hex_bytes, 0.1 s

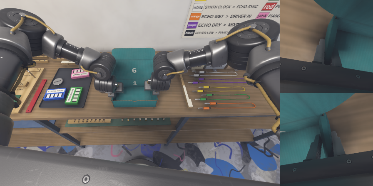R 75 568 427, -2 88 47, 100 2 1, 24. L -138 577 419, 0 89 45, 100 0 1, 9. Base. Head 7 55. Camera 599, 0 82 57, 100 0 0

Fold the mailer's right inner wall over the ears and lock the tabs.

80080F7FC80780A804DDA800800800800800800FFF800800800800800
